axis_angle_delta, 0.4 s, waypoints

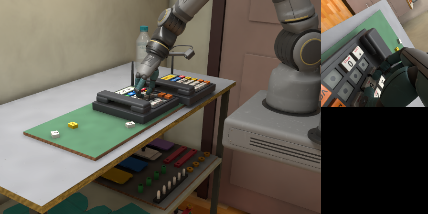R 406 188 753, 14 -1 -99, 4 100 0, 8, tips 15 24 91, 15 51 92, 5 38 53. Base. Camera -121 992 1094, 47 -80 -36, -85 -52 4

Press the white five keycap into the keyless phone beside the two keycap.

position: 0.0 0.0 -0.3; rotation: 0.06 -0.05 -1.00 0.3; gripper: 0.0; thumb: 0.0 0.6 -0.3; index: 0.1 -0.6 -0.3; middle: 0.0 0.0 0.0
base: 0.0 0.0 0.0
